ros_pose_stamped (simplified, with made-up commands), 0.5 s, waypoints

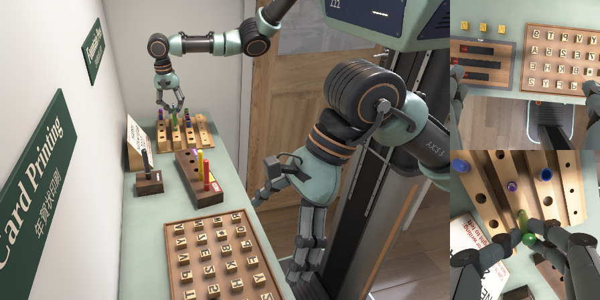R 459 -469 136, -10 1 -99, -92 37 10, 3, tips 0 -11 144, 12 9 146, -12 9 146. L 402 265 268, 37 0 -93, 0 -100 0, 126, tips 0 75 145, 12 -74 147, -12 -74 147. Base. Camera 567 527 625, -25 -79 -56, -95 30 0
right_pose: {position: {x: 0.4585, y: -0.4686, z: 0.1364}, orientation: {x: 0.558, y: -0.828, z: -0.033, w: 0.038}}
right_gripper: {position: 0.0029}
right_thumb: {thumb_x: 0.0000, thumb_y: -0.0108, thumb_z: 0.1443}
right_index: {index_x: 0.0115, index_y: 0.0095, index_z: 0.1462}
right_middle: {middle_x: -0.0115, middle_y: 0.0089, middle_z: 0.1461}
left_pose: {position: {x: 0.4021, y: 0.2647, z: 0.2682}, orientation: {x: 0.982, y: -0.001, z: 0.189, w: 0.001}}
left_gripper: {position: 0.1261}
left_thumb: {thumb_x: 0.0000, thumb_y: 0.0751, thumb_z: 0.1454}
left_index: {index_x: 0.0115, index_y: -0.0741, index_z: 0.1465}
left_middle: {middle_x: -0.0115, middle_y: -0.0741, middle_z: 0.1465}
base: {forward: 0.0000, left: 0.0000, turn_left: 0.000}

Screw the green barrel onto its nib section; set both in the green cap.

right_pose: {position: {x: 0.4564, y: -0.4706, z: 0.1200}, orientation: {x: 0.326, y: -0.944, z: -0.039, w: 0.030}}
right_gripper: {position: 0.0000}
right_thumb: {thumb_x: 0.0000, thumb_y: 0.0060, thumb_z: 0.1353}
right_index: {index_x: 0.0115, index_y: -0.0053, index_z: 0.1393}
right_middle: {middle_x: -0.0115, middle_y: -0.0048, middle_z: 0.1401}
left_pose: {position: {x: 0.4021, y: 0.2645, z: 0.2682}, orientation: {x: 0.982, y: -0.001, z: 0.189, w: 0.001}}
base: {forward: -0.0004, left: -0.0005, turn_left: 0.000}
